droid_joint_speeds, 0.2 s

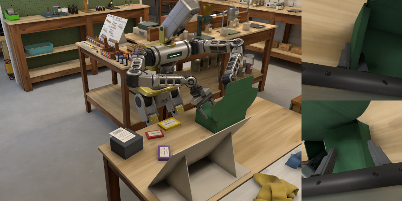R joints 90 42 -92 100 78 -54 67, 544 -96 104, 44 38 -82, 0 -91 -42, 69. L joints 101 28 -120 95 71 -56 77, 544 123 23, 43 1 -90, 0 -100 -1, 9. Torso joints 374. Base. Camera 1437 -1091 842, -74 50 -46, 57 82 -1

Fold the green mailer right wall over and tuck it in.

[-0.17, -0.20, -0.12, -0.06, -0.42, -0.05, 0.20, 0.40, -0.03, -0.01, -0.01, -0.01, -0.04, 0.02, 0.02, 0.94, 0.017, 0.000, 0.000, 0.00]
